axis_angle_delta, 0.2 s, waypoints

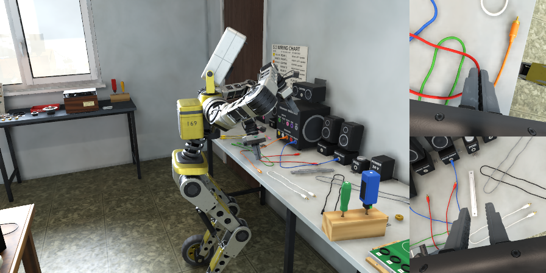R 370 -220 339, 57 1 -82, 1 -100 0, 23. L 277 -17 36, 11 -45 -88, -97 -24 0, 2. Base. Camera -205 -1510 698, 13 94 -33, 99 -15 -4

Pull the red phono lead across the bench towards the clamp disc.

right position: 0.0 0.0 0.0
left position: -1.0 6.6 0.1; rotation: -0.73 0.67 0.09 0.5; gripper: 0.0
base: 0.0 0.0 0.0
